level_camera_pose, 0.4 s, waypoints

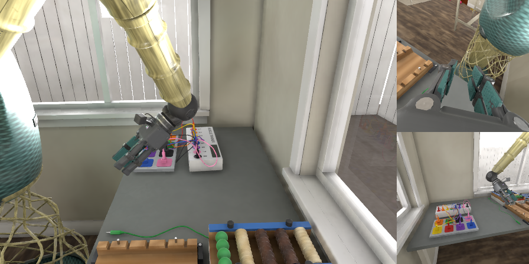R -217 387 660, -73 62 -29, -36 0 93, 36. Camera 574, -1 41 91, 100 2 0
R446597415427562471464500593036

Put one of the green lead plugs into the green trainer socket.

R443627395407537501501500600036
